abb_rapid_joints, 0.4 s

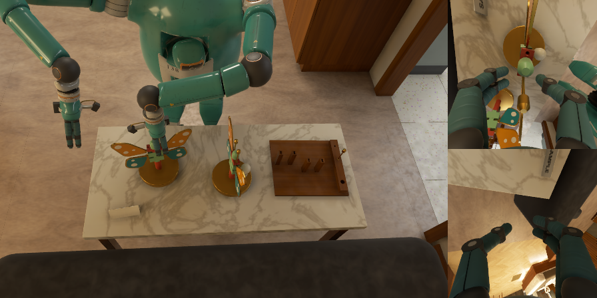R joints 115 87 -111 123 77 -59 41, 472 -315 224, 42 -7 -90, 85 39 36, 34, tips 0 -26 145, 12 25 147, -12 25 147. L joints 108 26 -87 84 103 -79 99, 440 -53 192, 0 1 -100, -93 -36 0, 44, tips 0 31 145, 12 -30 146, -12 -30 146. Torso joints 481. Base. Camera 1024 142 1193, -50 2 -86, -7 100 6
T_ROB_R: MoveAbsJ [115.2,87.1,-110.6,122.6,77.2,-59.4,40.6], vmax, fine, tool0;
T_ROB_R: g_MoveTo 34.0;
T_ROB_R: Set_thumb [0.0,-26.1,145.2];
T_ROB_R: Set_index [11.5,25.3,146.7];
T_ROB_R: Set_middle [-11.5,24.7,146.9];
T_ROB_L: MoveAbsJ [108.4,26.5,-87.3,83.9,103.1,-79.0,98.9], vmax, fine, tool0;
T_ROB_L: g_MoveTo 44.2;
T_ROB_L: Set_thumb [0.0,31.1,145.4];
T_ROB_L: Set_index [11.5,-30.3,146.4];
T_ROB_L: Set_middle [-11.5,-30.0,146.4];
Set_torso [481.2];
Set_base [0.0,0.0,0.0];

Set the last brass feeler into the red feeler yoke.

T_ROB_R: MoveAbsJ [115.1,86.9,-110.6,122.5,77.2,-59.4,40.7], vmax, fine, tool0;
T_ROB_R: g_MoveTo 34.3;
T_ROB_R: Set_thumb [0.0,-26.2,145.2];
T_ROB_R: Set_index [11.5,25.9,146.6];
T_ROB_R: Set_middle [-11.5,24.8,146.9];
T_ROB_L: MoveAbsJ [114.2,34.3,-84.2,88.6,109.6,-84.5,101.7], vmax, fine, tool0;
T_ROB_L: g_MoveTo 34.2;
T_ROB_L: Set_thumb [0.0,26.6,145.4];
T_ROB_L: Set_index [11.5,-25.8,146.4];
T_ROB_L: Set_middle [-11.5,-25.5,146.4];
Set_base [-0.1,0.1,0.0];
